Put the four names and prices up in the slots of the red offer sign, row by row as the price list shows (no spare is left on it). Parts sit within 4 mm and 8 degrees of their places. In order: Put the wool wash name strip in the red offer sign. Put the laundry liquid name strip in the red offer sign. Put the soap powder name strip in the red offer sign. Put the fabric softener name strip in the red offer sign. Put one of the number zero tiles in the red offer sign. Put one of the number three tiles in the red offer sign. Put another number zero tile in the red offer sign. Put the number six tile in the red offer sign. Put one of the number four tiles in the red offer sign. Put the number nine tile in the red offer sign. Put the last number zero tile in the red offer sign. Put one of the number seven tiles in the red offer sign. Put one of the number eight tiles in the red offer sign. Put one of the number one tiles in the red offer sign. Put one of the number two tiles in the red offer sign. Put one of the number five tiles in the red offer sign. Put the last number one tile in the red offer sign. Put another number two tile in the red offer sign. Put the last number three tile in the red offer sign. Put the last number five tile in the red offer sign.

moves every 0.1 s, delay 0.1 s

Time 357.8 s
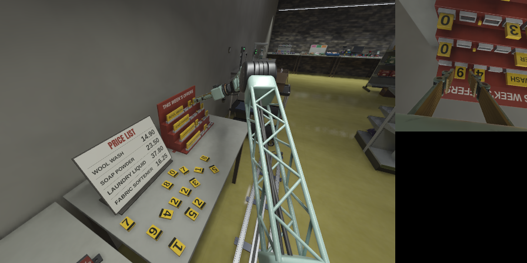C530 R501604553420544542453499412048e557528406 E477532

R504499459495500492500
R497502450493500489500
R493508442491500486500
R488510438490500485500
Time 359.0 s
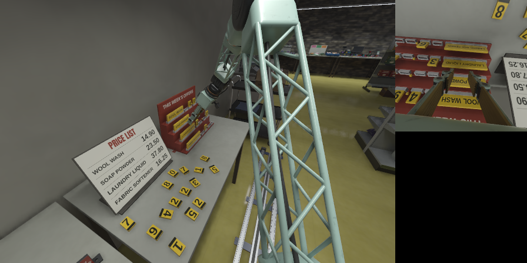C530 R491616483455585526448499415048e537476367 E477532

R478519442489500484500
R477521442489500484500
R477522443490500485500
R476523443490500485500
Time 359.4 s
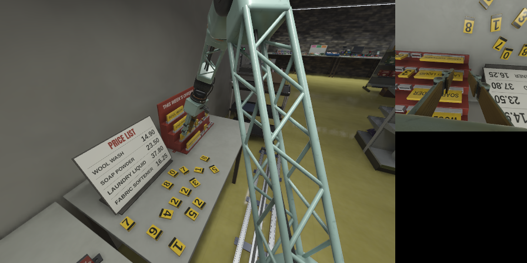C530 R482624459474595515447499415048e524470357 E477532

R475524444490501485500
R473524445490501485500
R472525446490501485500
R472526448490501486500
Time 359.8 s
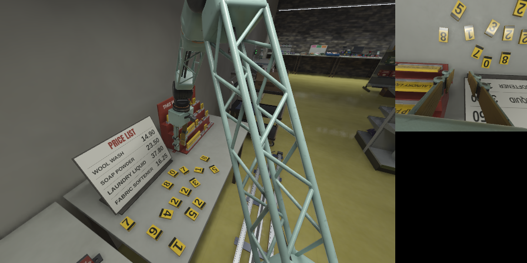C530 R472634436493600504445500416048e510469352 E477532

R474527453491501487500
R478526460492500489500
R481523468493500492500
R487519478495500495500
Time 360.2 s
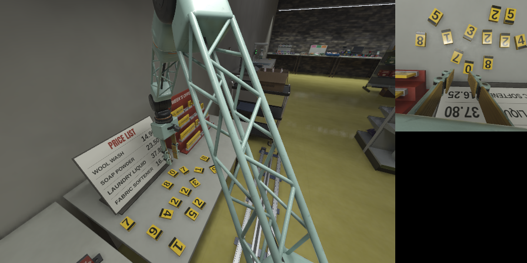C530 R462644417511599494444501417048e494473352 E477532

R493514489497501497500
R497510495
R499507499
hold
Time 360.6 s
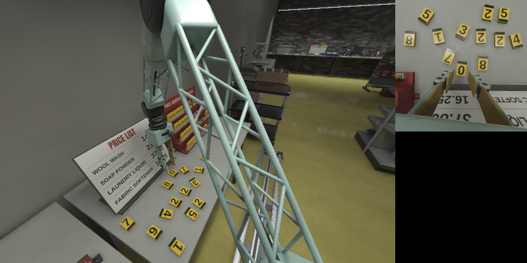C530 R459650413515598490444500417048e487478353 E477532

hold
R500503500
R499507500
R499513501
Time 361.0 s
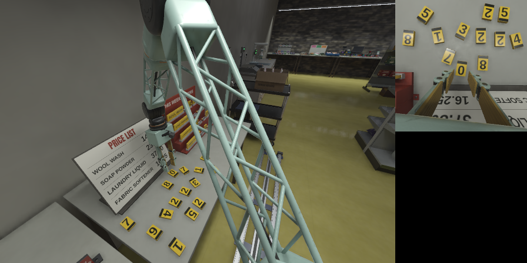C530 R459651413514598490444500417048e487478354 E477532

R499516501
R499516500
R499513500
R500508500
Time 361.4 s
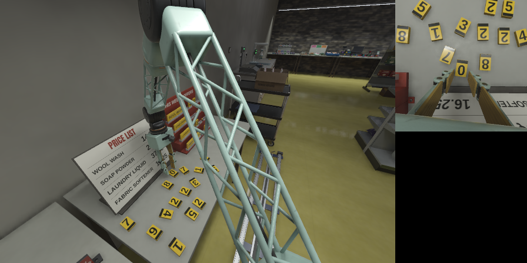C530 R459657413514598490443500418048e485482357 E477532

R500505500
hold
hold
R501500500500501500489
hold
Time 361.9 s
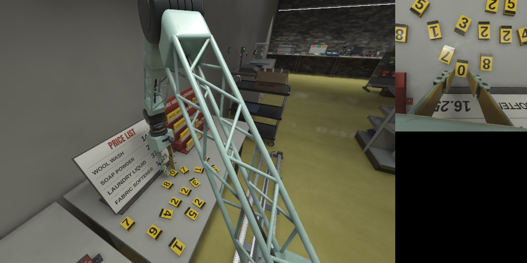C530 R459659413514598490443500417048e484483358 E477532

hold
hold
R500500500500499500497
hold
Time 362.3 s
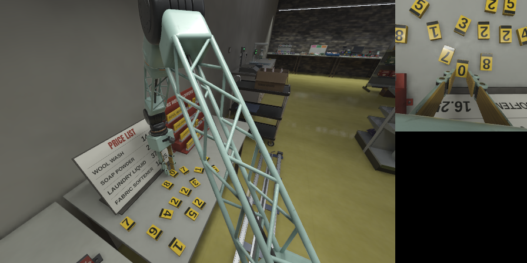C530 R459659413514598490443500418038e485483358 E477532

hold
R500498500
R500494500
R504488503500500501500
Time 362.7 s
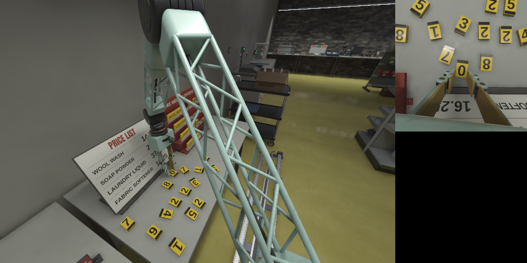C530 R459658413514598490443500418038e485483358 E477532

R509483507501500503500
R518477513503500505500
R526473519504500507500
R535472528506500510500
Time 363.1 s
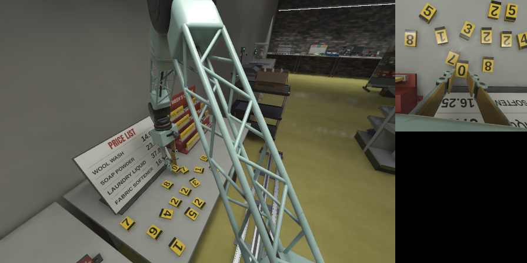C530 R464651417509599493444499417038e491478356 E477532

R542472535507500513500
R544472541508499514500
R543472545509499514500
R541474546509499514500
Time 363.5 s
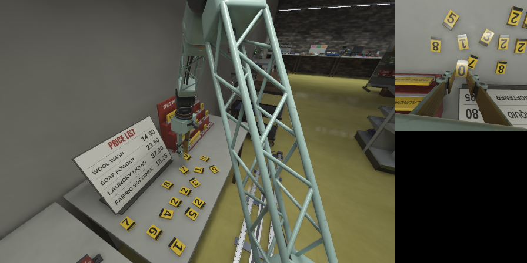C530 R481639432491600503445497417038e510469353 E477532

R540473548510499515500
R536474551510499515500
R533475554510500515500
R529476555510500515500
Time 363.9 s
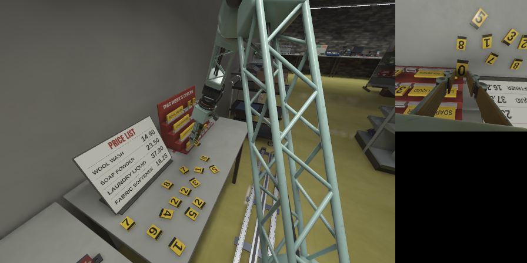C530 R497628452470594515447496416038e530467354 E477532

R526476557511499515500
R521476559511499515500
R518478560511500516500
R514479561510500516500
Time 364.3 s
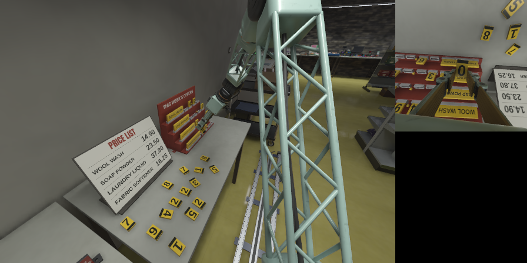C530 R508617476451584525449496414038e544471361 E477532

R512480562511500516500
R508481564511500516500
R504482563511500516500
R500482564511500516500
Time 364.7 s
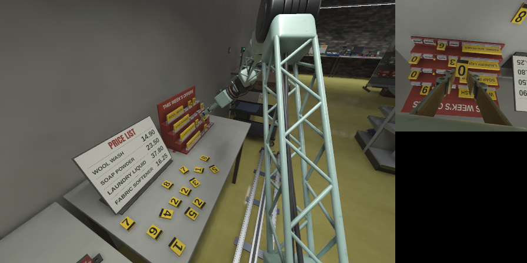C530 R513609501435568534450496413038e555483374 E477532

R498483564511500516500
R495484565511501516500
R492486564510501516500
R489487562510501516500
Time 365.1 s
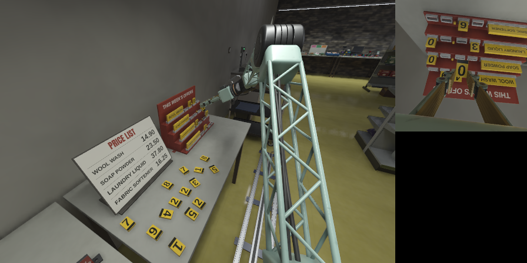C530 R513601528423551540452497412038e562501389 E477532

R488488561510501515500
R486489557510501514500
R485491553509502513500
R485494546508502512500
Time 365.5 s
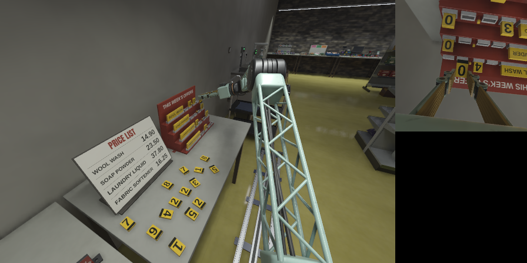C530 R510596552416533542454498411038e564526404 E477532

R486496539507502511500
R488501529505502509500
R490506520504502507500
R492508511
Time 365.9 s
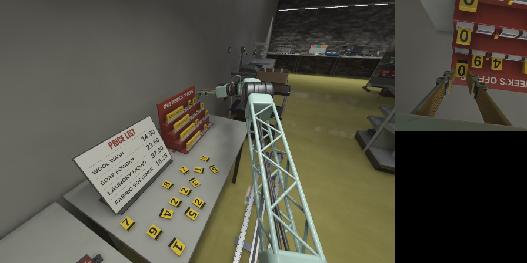C530 R506595567413522544454499411038e564550414 E477532

R494510505502501503500
R496507501
R497506501
R498503500500501501500
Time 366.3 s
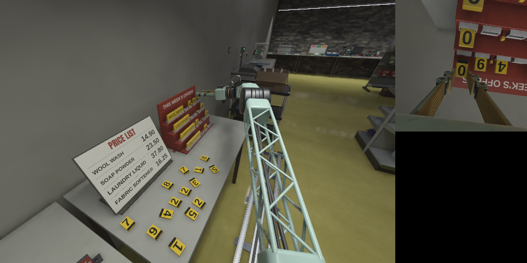C530 R505598569413518546454500411038e563556416 E477532

hold
hold
hold
R500501500
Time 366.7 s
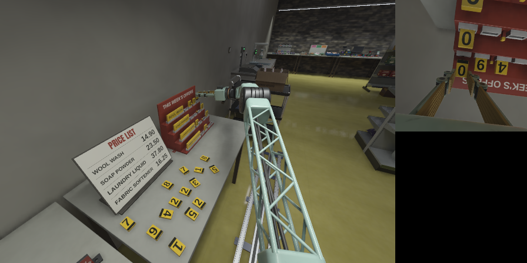C530 R504598569413517546453499412038e563556416 E477532

R500503500500499499500
R500505500
R499507500
R499508499
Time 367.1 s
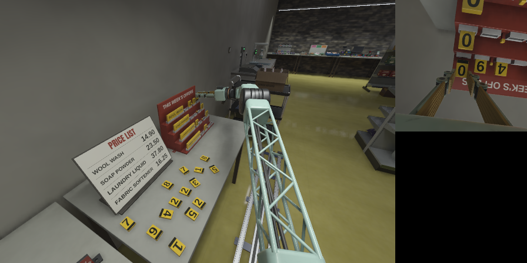C530 R504599569413518546454500411038e563557416 E477532

R500510499
R500510500
R500510500
R500508500
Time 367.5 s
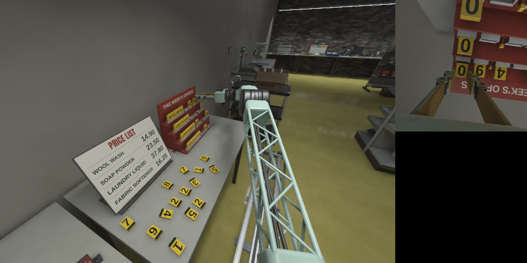C530 R504603569413518546454500411038e563558417 E477532

R500503500
hold
R500501500
hold
hold
